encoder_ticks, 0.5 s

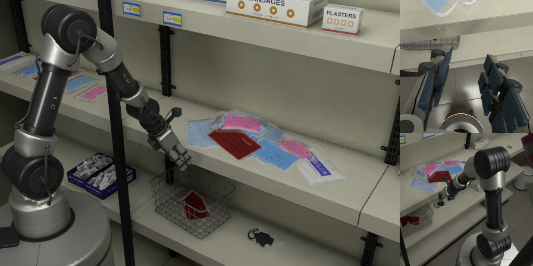R joints 58 19 133 -3 -2 11, 276 -398 453, 27 -43 -86, -91 -41 -8, 46. Torso joints 210. Camera -992 -227 1270, 85 -16 -49, -18 -98 0
2712,2260,3557,2014,2026,2178,46,210

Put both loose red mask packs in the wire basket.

2759,2312,3207,2053,2451,2099,46,210
